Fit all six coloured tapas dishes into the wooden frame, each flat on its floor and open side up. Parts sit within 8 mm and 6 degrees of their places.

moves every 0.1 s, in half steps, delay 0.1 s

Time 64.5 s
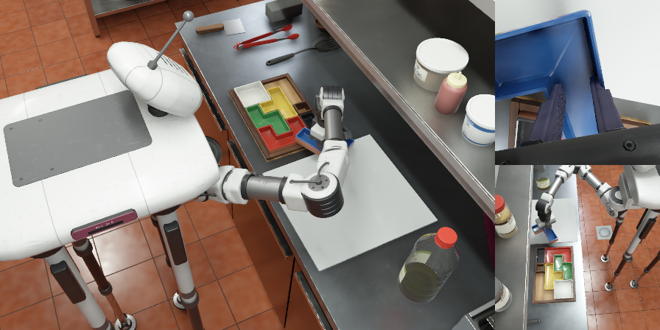C553 R556820509501600500440501420027e540756418

R477500593502420501500
R477500593503420499500
R475498592501420498500
R474498593501420498500
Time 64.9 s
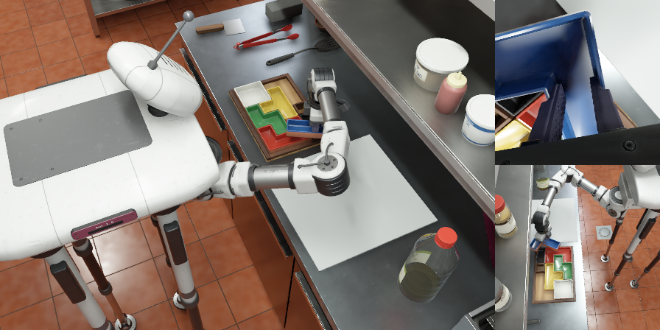C553 R551820532500600501504501400027e548761442

R476500594500420500500
R477500593500418500500
R475500592502418501500
R475498592503420499500
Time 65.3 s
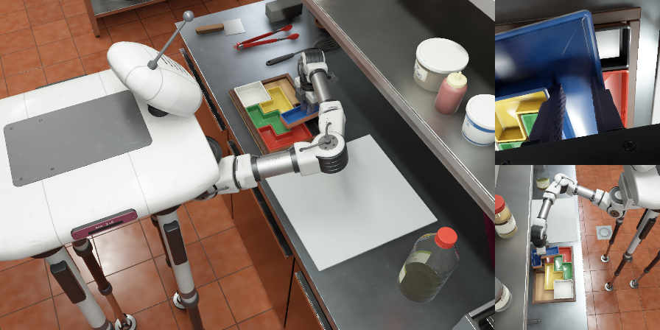C553 R546820552500600501561501421027e550764462

R477498593501420498500
R477500593501420498500
R475500592500418500500
R475502592502418501500
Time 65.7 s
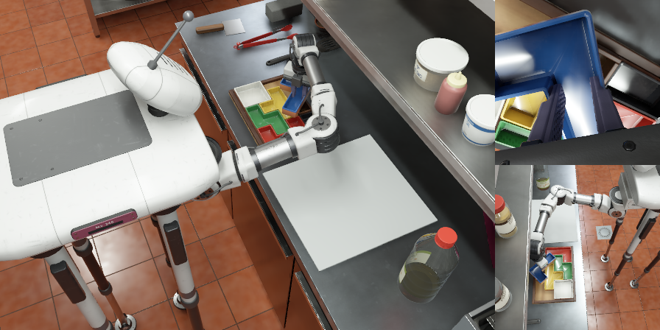C553 R541820570500600501592500462027e547767477

R475506592502420501500
R478514584501426498500
R482518574501436498500
R486520553502452501500
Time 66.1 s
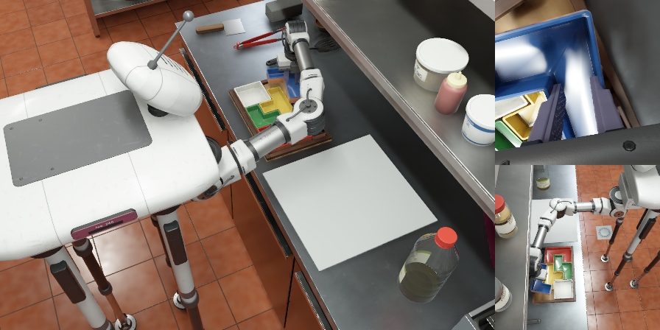C553 R536822589500600501598500518027e540770497

R491520535502468501500
R496512517501484498500
R499502504
hold
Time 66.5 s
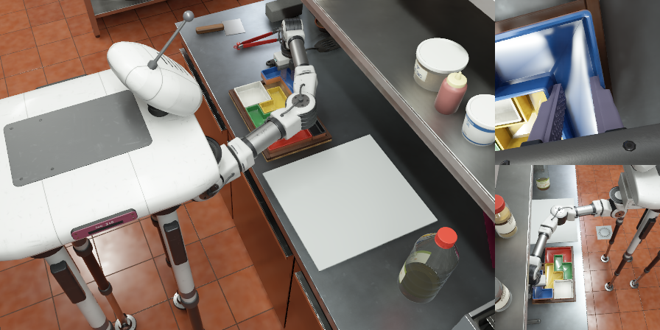C553 R535826595500600501592500538027e535773505

hold
hold
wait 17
R501506498
R501514496500502500500
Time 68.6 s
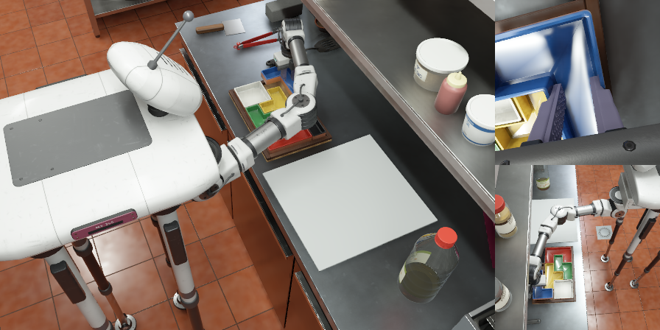C553 R535826595500600501593500538027e535773505

R501520496
R499522497
R499522497
R499522494
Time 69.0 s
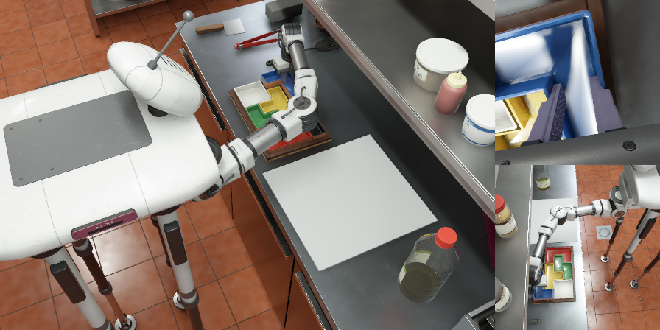C553 R535831595500600501593500537027e536775504

R499520494
R499518497
R500516500
R500514500
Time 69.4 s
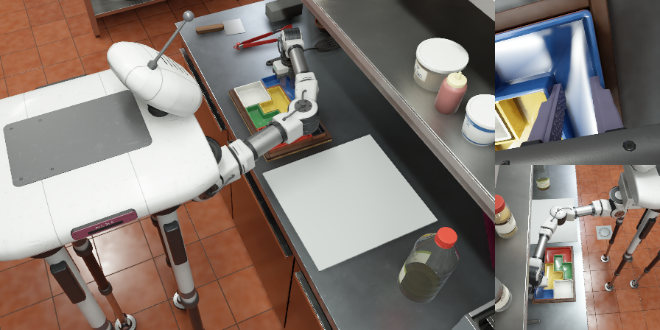C553 R535835594500600501593500537027e537777503

R500510500
R500506500
hold
R500502500
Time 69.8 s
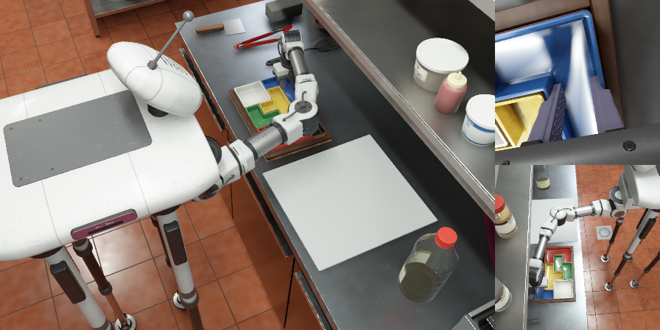C553 R535837594500600501593500537027e537778503

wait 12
R500502500498500499490
R500502500498500499490
R500502500498500499490
hold
R500502500500500500490
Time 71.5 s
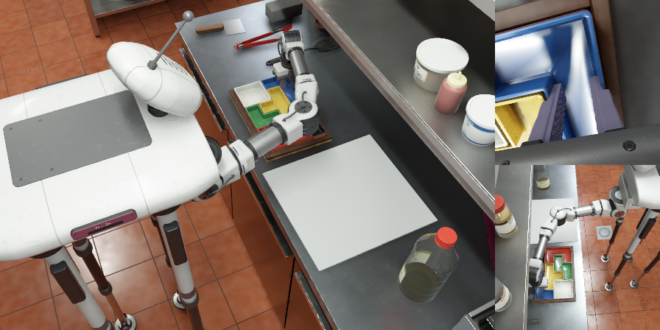C553 R535837594500600501593500537017e537778504

R500500500500500500497
R500490500
R500474500
R500458500
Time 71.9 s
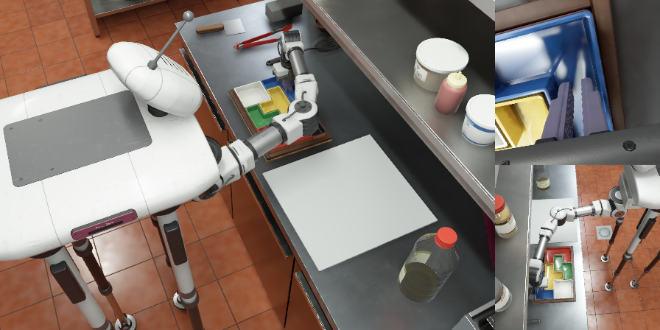C553 R535837594500600501593500537010e537778504

R500446500
R498434496500500500540
R491422485500500500540
R484418473500500500540
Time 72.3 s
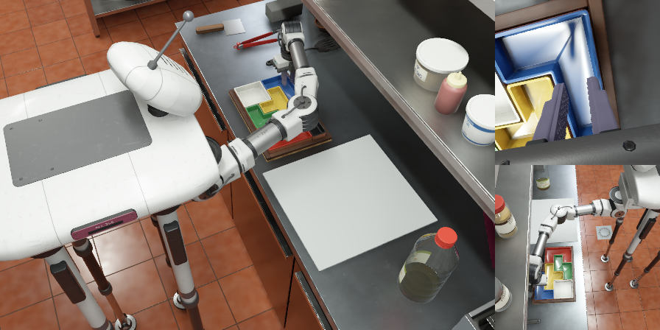C553 R534825594500600501593499537029e536772503

R478420464500500500540
R476434460499500502540
R478454464499500502540e512482472
R485474476500500500540
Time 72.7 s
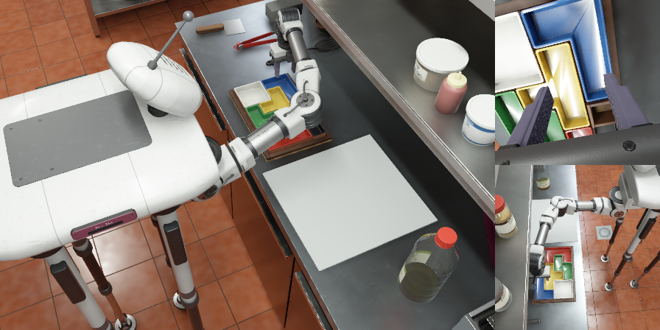C553 R530809587500600501593500537054e538764497

R495490489500500500540
R498498499499500502540
R500502500499500502540
R500502500500500500531
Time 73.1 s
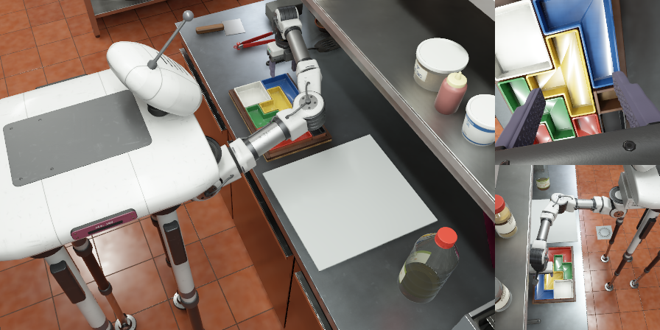C553 R528805583500600501593500537079e539763495

R500500500
hold
hold
hold
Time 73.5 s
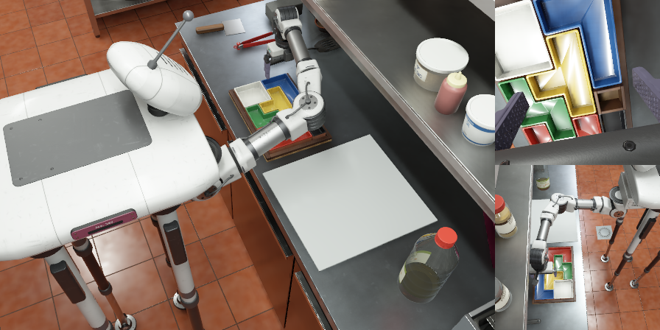C553 R528805583500600501593500537110e539763495

hold
hold
hold
hold
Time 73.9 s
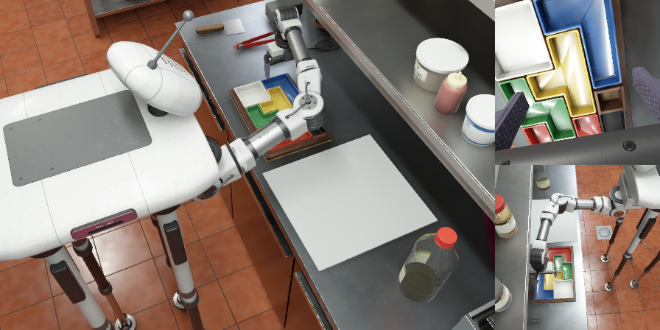C553 R528805583500600501593500537110e539763495

hold
hold
hold
hold
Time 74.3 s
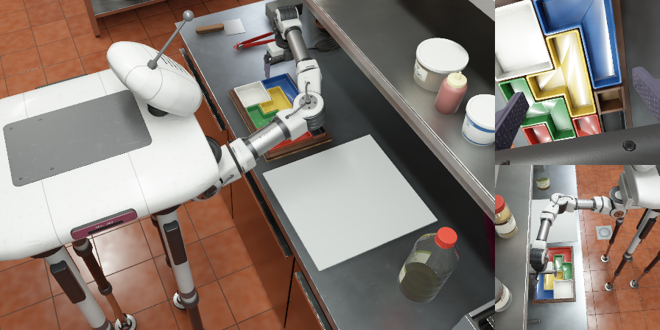C553 R528805583500600501593500537110e539763495

done
